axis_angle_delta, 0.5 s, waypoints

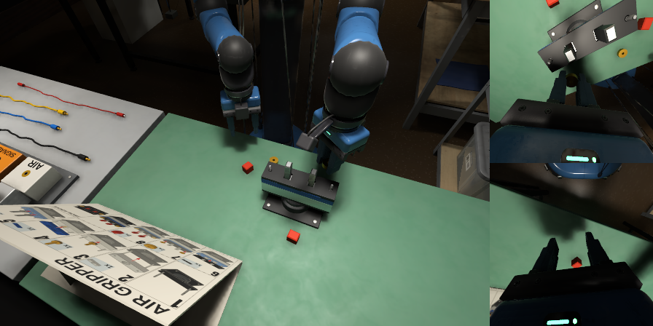R 410 -91 914, 0 0 -100, -20 98 0, 53. L 572 113 984, 0 0 -100, -83 -56 1, 22. Base. Camera 913 6 1433, -59 -13 -80, -10 99 -8

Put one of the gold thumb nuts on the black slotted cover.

right position: 0.0 0.0 0.0
left position: 4.8 0.5 0.9; rotation: 0.00 -0.07 1.00 7.6; gripper: 1.3
base: 0.0 0.0 0.0
